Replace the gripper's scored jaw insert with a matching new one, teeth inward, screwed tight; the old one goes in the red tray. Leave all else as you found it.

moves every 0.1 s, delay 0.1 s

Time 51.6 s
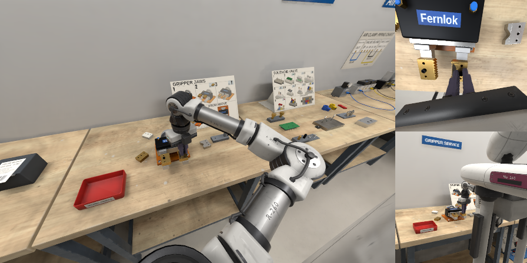C538 R481608348500600500581500558009e557568303

R500500500500487500500
hold
hold
R500500500500501500505
hold
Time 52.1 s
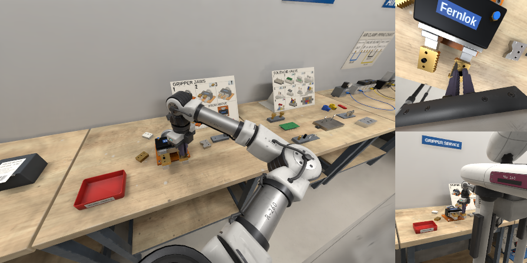C538 R482608348500600500560500580009e557570304

hold
hold
hold
hold
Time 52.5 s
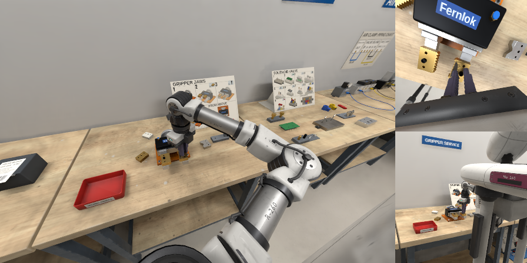C538 R482608348500600500561500579014e557570303

R500500500500503500500
R500500500500522500500
R500500500500543500500
R500499500500553500500
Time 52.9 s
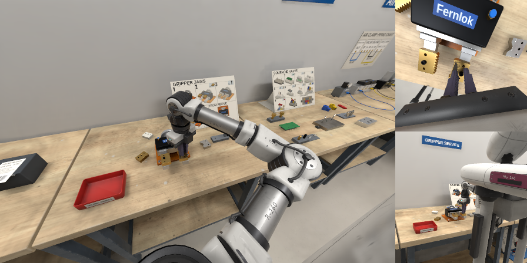C538 R481608348500600500565500576014e557569303

R499500500500555501500e500481494
R500500500500555501500
R500500500500555500500
R500500500499555500500
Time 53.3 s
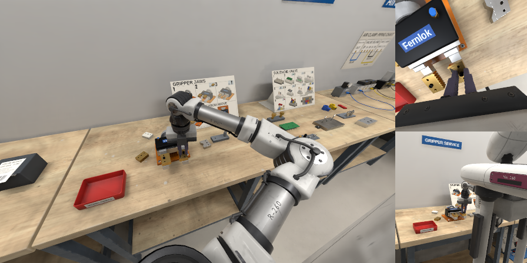C538 R481608348500600500600500501014e557562301

R500500500500555500500
R500500500500555500500
R500500500500556500500
R499500500500556501500e498486495
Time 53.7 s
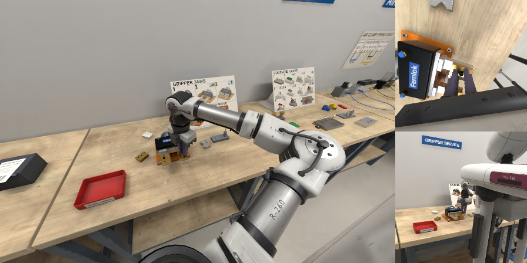C538 R481608348500600500577500436014e556555299

R500500500500555500500e501498498
R500500500500555500500
R500500500500555500500e501503500
R500499500500555500500e501501500
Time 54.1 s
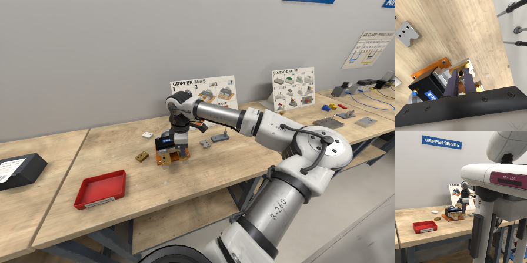C538 R481608348500600500508500400014e556551298

R500500500500555500500e501504501
R500500500500556500500e500500500
R500500500500555500500e500498499
R500500500500555500500e501501500
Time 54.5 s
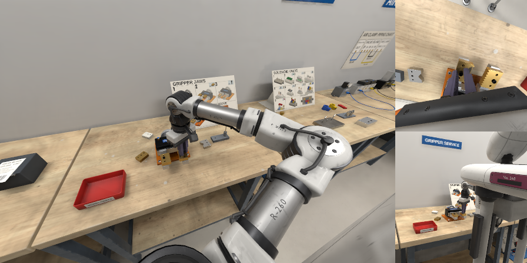C538 R481607348500600500433500425014e556552298

R500500500500555500500
R500500500500555500500e501504501
R500500500500556500500
R500501500499556500500e499496499
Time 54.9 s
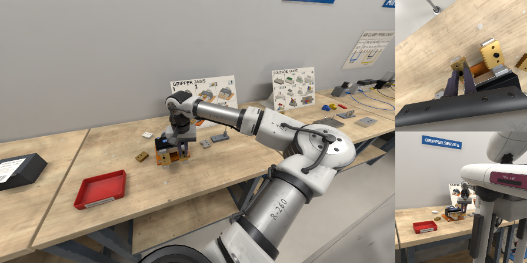C538 R481607348500600500400500506014e556552298

R501500500499555500500e500500500
R500499500500555500500e501503501
R500500500500555500500e501504501
R500500500500555500500e499497499
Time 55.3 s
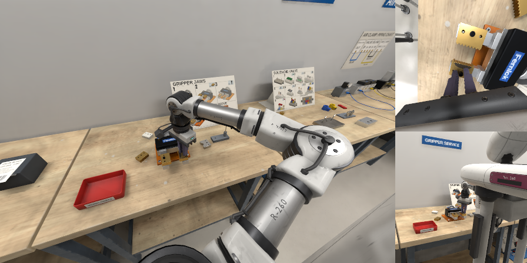C538 R482608348500600500428500569014e556551297

R500500500500555500500
R500500500500555500500
R500500499500552500500e495482494
R500500499499533500500
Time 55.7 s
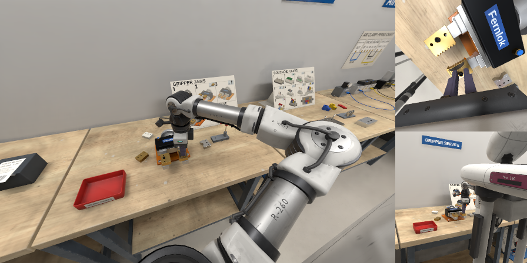C538 R481607348500600500499500600014e555547296

R499500500499513500500
hold
hold
R501500500500499500486
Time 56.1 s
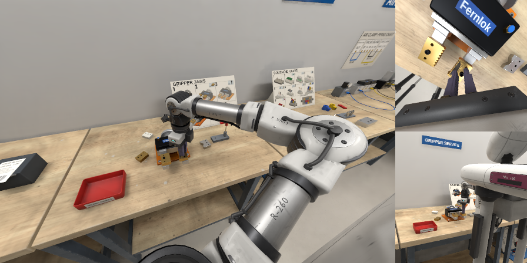C538 R481608348500600500539500592014e554544295

hold
R500500500
hold
hold
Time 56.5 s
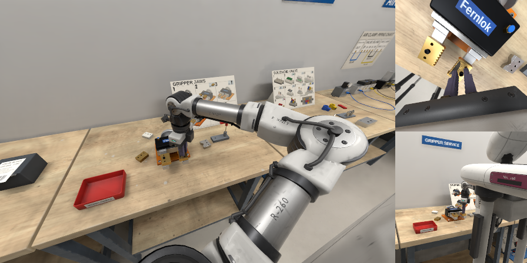C538 R482608348500600500538500593010e554544295

hold
R500500500500497500500
R500500500500478500500
R500500500500458501500
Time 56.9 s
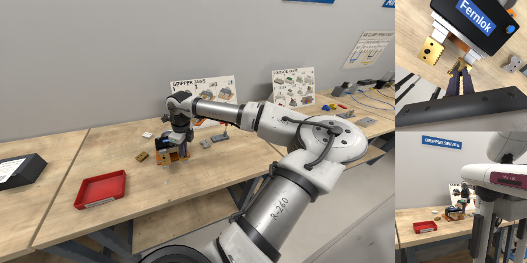C538 R482608348500600500536500593009e554544295

R500500500500447501500
R500500500501445500500
R500500500501445500500
R500500500500445500500
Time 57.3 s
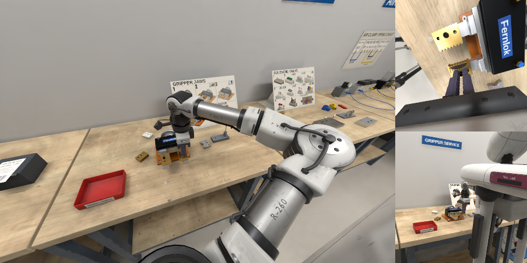C538 R482608348500600500469500595009e556552297

R500500500500445500500
R500500500500444500500e502521507
R500500500500444500500
R500499500500445501500
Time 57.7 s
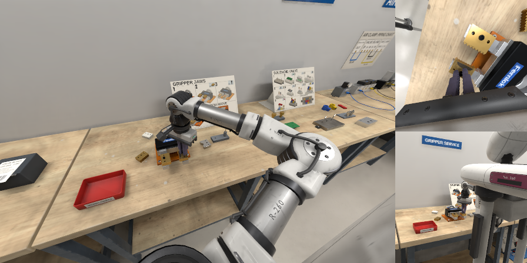C538 R482608348500600500410501543009e557559300

R500500500501445501500e501502499
R499500501501445501500
R499500501500445500500e500505502
R499500500500445500500e499497500
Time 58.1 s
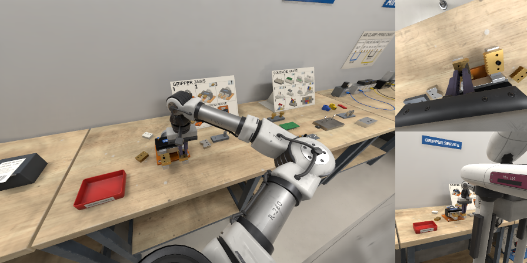C538 R482608348500600500406500465009e557563301

R499500500500445500500e500496499
R499500500501445500500
R499500500500444500500e501499499
R499500500500444501500e500497499
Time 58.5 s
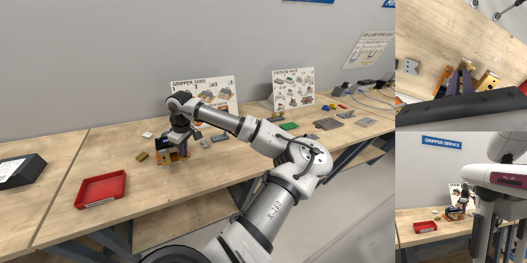C538 R482608348501600500459500409009e557564302

R499500500500445501500
R499500500500445500500e500499500
R499500500500445500500e500497499
R499500500500445500500e500500500
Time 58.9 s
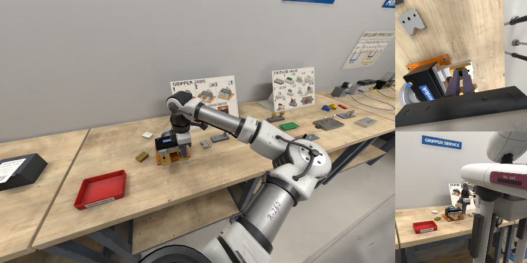C538 R482608348500600500528500404009e557564301

R499500500500444500500e500497499
R500500500500444500500
R500499500500445500500e500503501
R500499500500445500500e500497499
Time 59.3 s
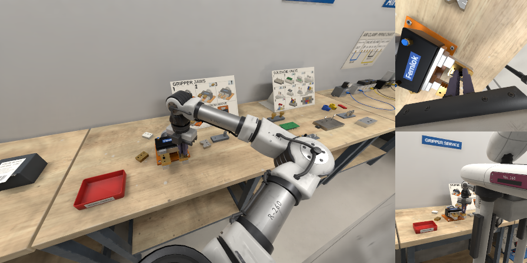C538 R481607348500600500589500454009e557563301

R500499500500445500500
R500499499500445500500
R500499500500445500500e500513504
R500499500500448500500
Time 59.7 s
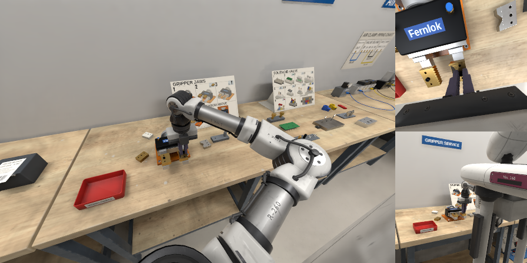C538 R482607348500600500591500541009e557565302

R500499500500467500500
R500500500500487500500
hold
R500500500
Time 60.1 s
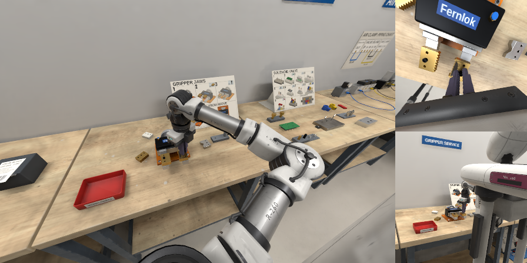C538 R481607348500600500561501579009e557568303

R500499500
R500492500
R500484500
R500475500
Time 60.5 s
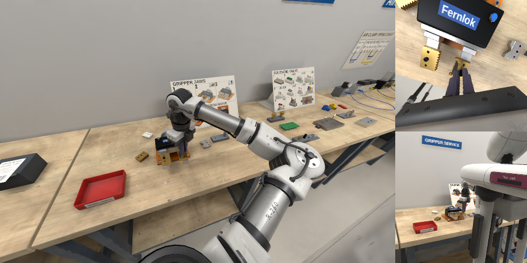C538 R481605348499600500561501580009e557568303

R495470501500501499500
R472477506500508499500
R447488511500515500500
R438497513500517500500
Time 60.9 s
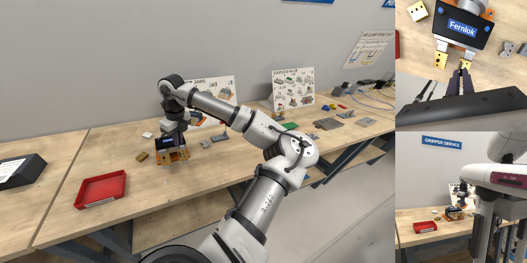C538 R474595350500600500567500575009e552561306

R443499512500515500500
R447499511501514501500
R448500511501515501500
R447502511501515501500
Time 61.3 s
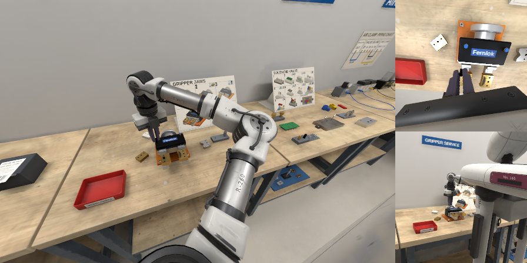C538 R450594355500600500581500558009e533555319

R449506511500514501500
R456519509500512500500
R466533507500509500500
R481540505501505501500
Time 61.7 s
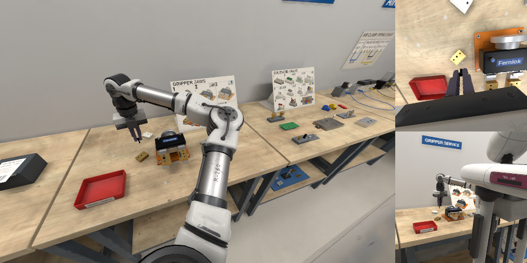C538 R430599359501600499591500541009e515554326

R494539502501502501500
R500531500
R500520500
R500510500
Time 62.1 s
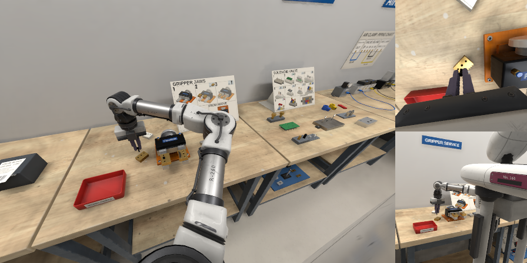C538 R427614360500600500592500539009e512561329

hold
hold
hold
R501505501
R502509501
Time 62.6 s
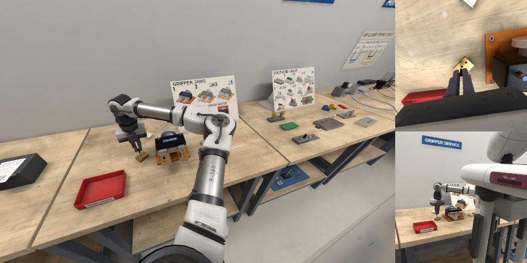C538 R427615360500600500592500539009e512562329

R502511500
R501509500
R500508500
R500508500
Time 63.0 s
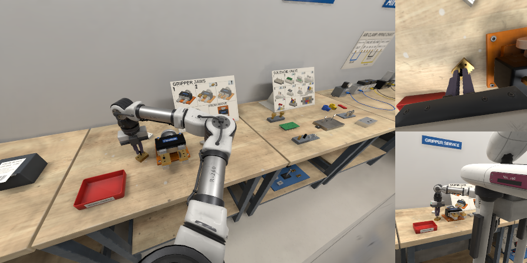C538 R428619360500600500592500539009e513564330

R500508500
R500507500
R500504500
hold
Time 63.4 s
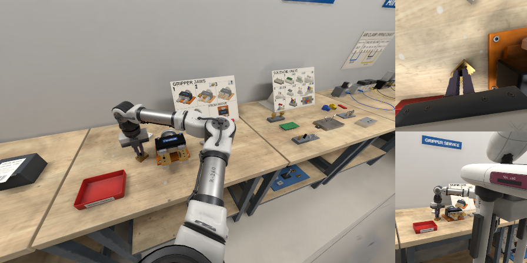C538 R428623360500600500592500539009e513565330

hold
R500500500500500500514
hold
hold
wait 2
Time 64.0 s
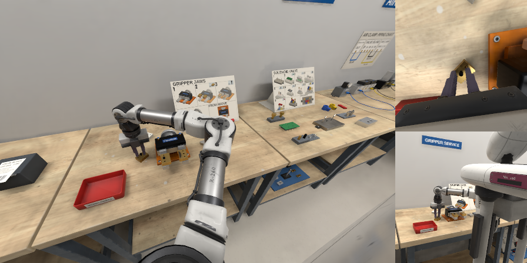C538 R428623360500600500592500539023e513566330

hold
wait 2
R500492500500500500533
R500481500
R500468500e498481496
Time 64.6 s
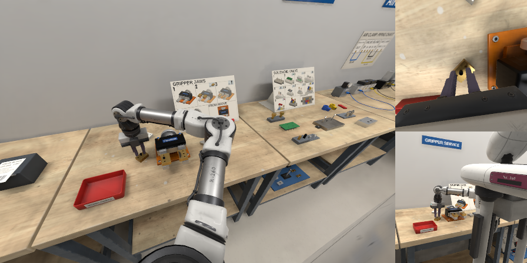C538 R428622360500600500592500539023e513565330

R503459499
R513455497500501500500
R526458494
R541473491499501500500
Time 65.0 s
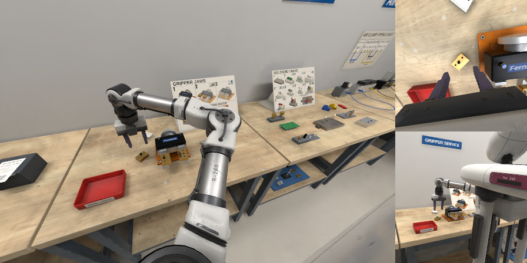C538 R431603359500600501593500538056e514556327

R551488488499502500500
R555498488500503499500
R556500487
R556501487499502500500
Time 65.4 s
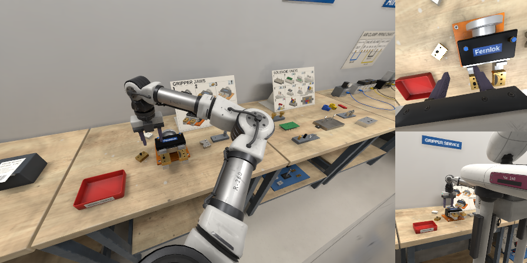C538 R452598354500600501594500535056e531554319

R556502487499502500500
R554509488499502500500
R549516489500502499500
R530523493e523511480
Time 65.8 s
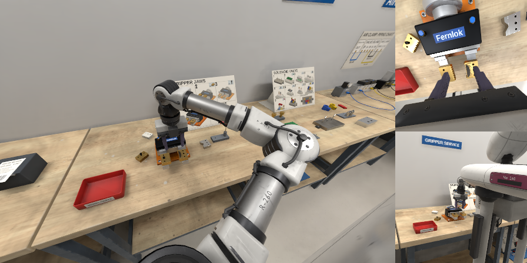C538 R475600349499600500595501533056e550557306

R511526498
R500523500
R500517500
R500508500
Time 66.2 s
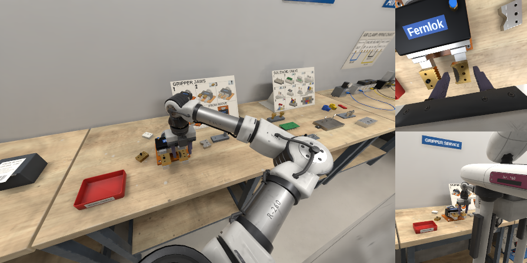C538 R480610348500600500595500532056e557562301

hold
hold
R500500500500500500471
hold
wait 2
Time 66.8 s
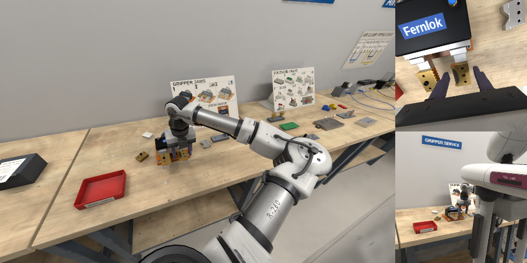C538 R480611348500600500595500532056e557563302

hold
hold
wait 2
R500493500
R500484500
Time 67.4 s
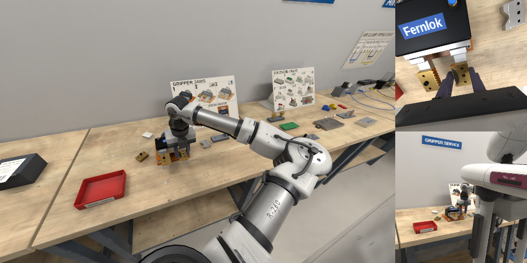C538 R480611348500600500595500532037e557563302

R500472500
R496466498
R475472490
R452484481
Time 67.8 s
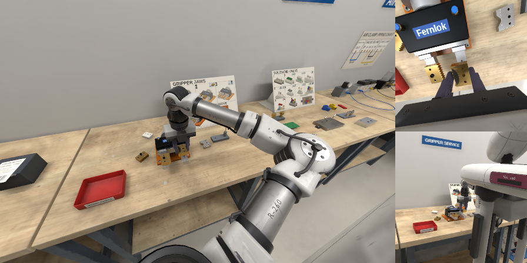C538 R480602348500600500595500532037e556559301

R444494477
R447498478e467486523
R451499479e467488521
R451499479e464488520
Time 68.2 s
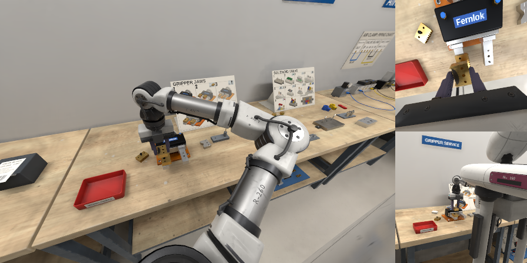C538 R459597339501600500595499532037e543552311

R450499480e460489520
R450499480e459492520
R450499480e456505524
R451500480e454507522
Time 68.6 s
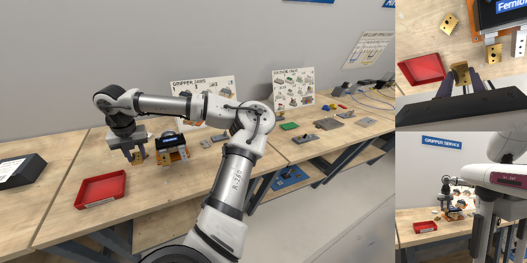C538 R438597331500600500595499532037e527548319

R451500480499500501500e453501516
R451501480
R454509481
R460520484
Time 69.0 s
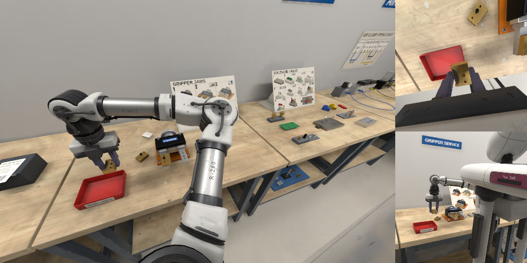C538 R420598323500600500595500532037e507549326

R474530490
R487534495
R496528499
R499518500
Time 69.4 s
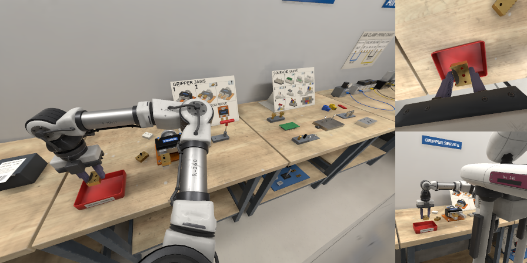C538 R405609317500600500595500532037e495552329

R500509500
hold
hold
hold
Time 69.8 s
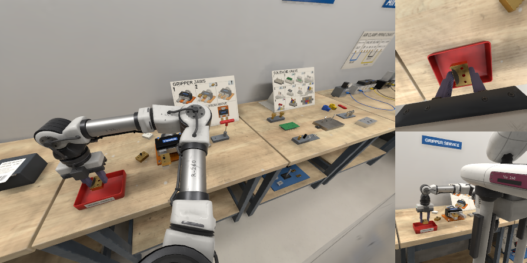C538 R404615317500600500595500532037e494555330

R501506500
R501515500
R500521500
R499522500
R500518500
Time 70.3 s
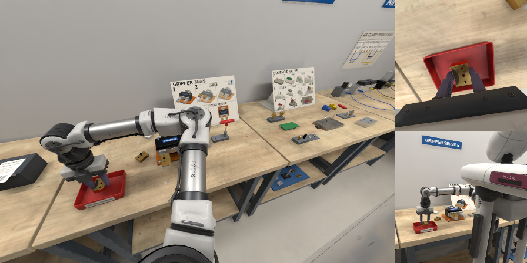C538 R405620317500600500595500532037e494557331

R500512500
hold
R500501500
hold
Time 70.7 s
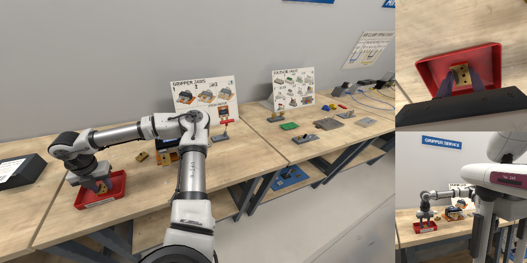C538 R405626317500600500595500532037e494560332

hold
R500500500500500500519
hold
hold
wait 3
